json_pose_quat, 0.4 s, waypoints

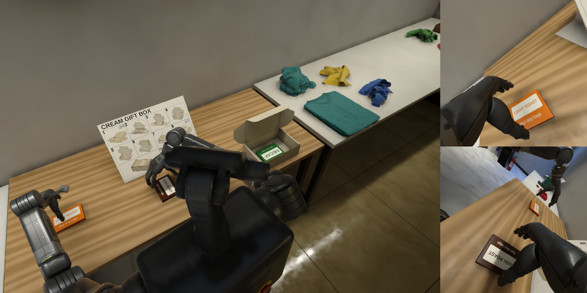R 518 -55 82, 0 2 -100, 6 100 2, 96, tips 15 -12 123, 21 106 124, 4 107 125, -13 107 122, -28 104 103. L 645 353 95, 1 0 -100, -100 4 -1, 96, tips 15 12 123, 21 -104 125, 4 -107 125, -12 -107 121, -28 -104 102. Base. Camera -169 88 943, 58 -39 -72, -59 -81 -4
{"right": {"position": [0.518, -0.055, 0.082], "rotation": [0.002, -0.028, -1.000, -0.008], "gripper": 0.096, "thumb": [0.015, -0.012, 0.123], "index": [0.021, 0.106, 0.124], "middle": [0.004, 0.107, 0.125], "ring": [-0.013, 0.107, 0.122], "little": [-0.028, 0.104, 0.103]}, "left": {"position": [0.645, 0.353, 0.095], "rotation": [0.004, -0.694, 0.720, -0.005], "gripper": 0.096, "thumb": [0.015, 0.012, 0.123], "index": [0.021, -0.104, 0.125], "middle": [0.004, -0.107, 0.125], "ring": [-0.012, -0.107, 0.121], "little": [-0.028, -0.104, 0.102]}, "base": [0.000, 0.000, 0.000]}

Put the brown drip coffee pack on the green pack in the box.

{"right": {"position": [0.519, -0.054, 0.016], "rotation": [0.001, -0.026, -1.000, -0.008], "ring": [-0.013, 0.106, 0.122], "little": [-0.028, 0.105, 0.102]}, "left": {"position": [0.643, 0.351, 0.017], "rotation": [0.006, -0.691, 0.723, -0.007], "index": [0.021, -0.106, 0.124]}}
